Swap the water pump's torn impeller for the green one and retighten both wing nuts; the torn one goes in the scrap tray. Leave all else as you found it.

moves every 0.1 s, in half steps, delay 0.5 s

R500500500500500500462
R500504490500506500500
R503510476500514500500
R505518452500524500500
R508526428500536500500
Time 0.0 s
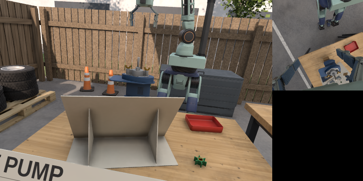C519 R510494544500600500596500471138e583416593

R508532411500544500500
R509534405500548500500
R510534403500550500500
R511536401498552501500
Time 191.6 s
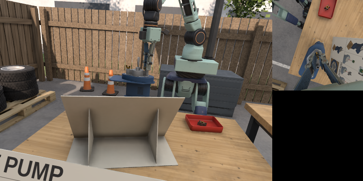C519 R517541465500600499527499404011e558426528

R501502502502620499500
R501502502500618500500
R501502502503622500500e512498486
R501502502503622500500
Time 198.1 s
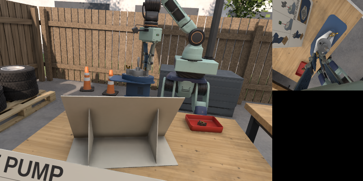C519 R517542465500600500452500588012e537439544

R501502502503618500500
R500502503502618499500
R500502503502620499500
R501502502503620500500
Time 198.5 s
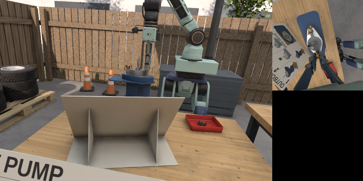C519 R517542465501600500540500592012e544433539

R501502502503620500500e522490479
R501502502502620499500
R501502502500622500500
R501502502502622499500
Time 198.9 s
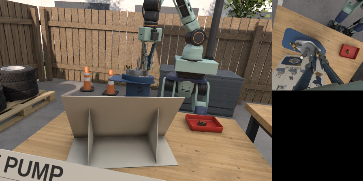C519 R517542465500600499593500538012e550430535

R501502502502620499500
R501502502503618500500e517496486
R501502502501618502500
R501502502500620500500
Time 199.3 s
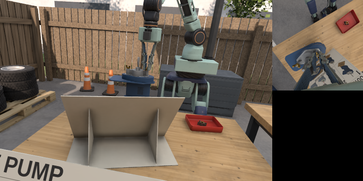C519 R517542465500600500581500441012e557427529

R501502502500622500500
R501504502502620499500
R500502503502620499500
R500502503502620499500e512500486
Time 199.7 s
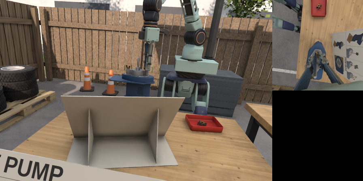C519 R517542465500600500516500401012e560426526

R500502503503624500500
R500504503503622500500
R500504503502614499500
R500502503502572499500
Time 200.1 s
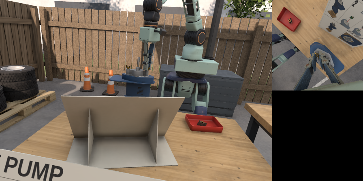C519 R517542465500600499426500433012e565425522

R500502503502526499500
hold
hold
hold
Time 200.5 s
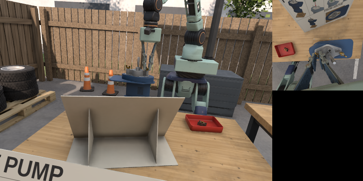C519 R517542465500600499401500517012e569425519

hold
hold
hold
R500502503503500500513
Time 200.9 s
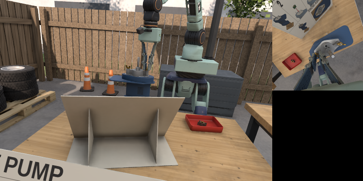C519 R517542465500600499407500537012e569425518

hold
R500502500500498500500
hold
R502496499500496500500
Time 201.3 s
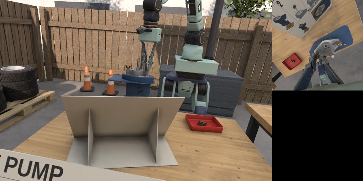C519 R517542465500600499407500537012e569425518

R500484500500484500500
R500474500500464500500e498494518
R500476500500438500500
R500486500500416500500
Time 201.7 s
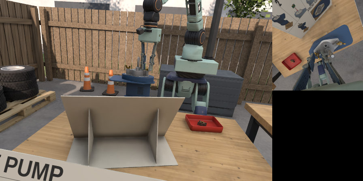C519 R517542465500600500407500537025e569425518

R499494498500406500500
R500498500500400500500
R500500500499400498500
R500500500499402498500
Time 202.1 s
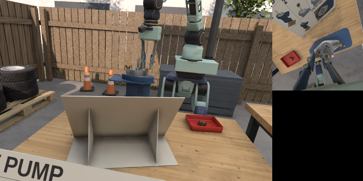C519 R517539465500600500403500524025e569424520

R500502500500400500500e482502513
R500502500500398500500
R500500500500398500500
R500500500500400500500
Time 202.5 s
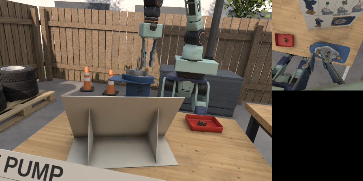C519 R517537465499600500409500458025e568424523

R500500500500400500500
R500500500500400500500
R500500500500400500500e480506517
R500502500502402499500
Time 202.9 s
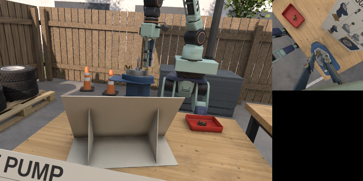C519 R517537465500600500471500404025e564424526

R500504500502410499500
R502510499499422498500
R500522500499444498500
R500528500500466500500
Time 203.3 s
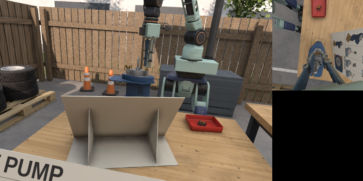C519 R517537465500600500535500406025e562425527

R500518500500484500500
R502506499
hold
hold
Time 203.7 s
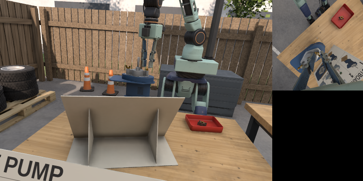C519 R517539465500600500588500453025e557427530

R500500500500500500475
hold
hold
hold
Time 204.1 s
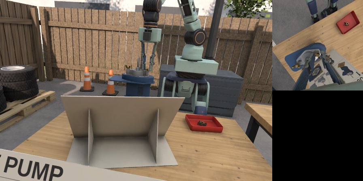C519 R517542465500600500593500463025e556427530

hold
hold
R500500500500512500500
R500500500501554502500
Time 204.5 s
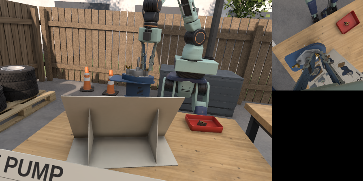C519 R517542465500600500593500463015e556427530

R500500500501596502500
R500500500501614502500e520494486
R500500500501616502500
R498500501500602500500
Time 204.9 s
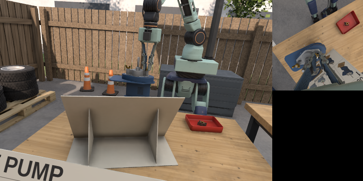C519 R517542465501600500593500462012e556427530

R498500501500586500500
R498500501501566502500
R498500501503554500500
R498500501503544500500
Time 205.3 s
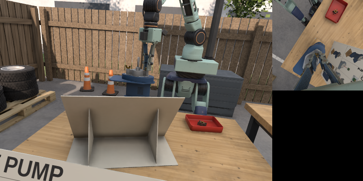C519 R517542465500600500558500419012e559426527

R498500501501534502500
R500500503501520502500
hold
hold
